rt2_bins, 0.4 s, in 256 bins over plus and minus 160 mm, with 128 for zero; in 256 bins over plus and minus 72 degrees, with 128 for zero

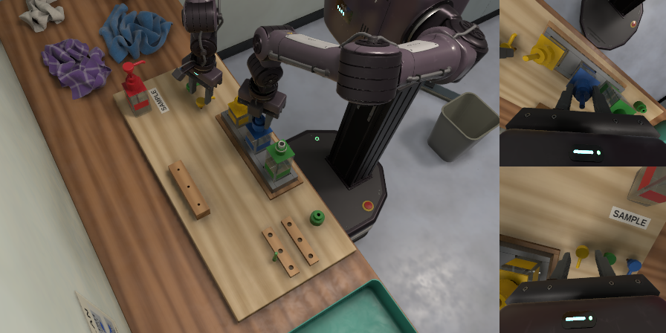R 452 -204 95, 12 0 -99, 37 -93 4, 47. L 378 4 175, 0 0 -100, -55 84 0, 36. Base. Camera 770 558 1168, -26 -40 -88, -86 50 3

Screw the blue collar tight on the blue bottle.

0 128 128 128 128 128 128 146 128 128 127 129 128 42 185 128 128 128
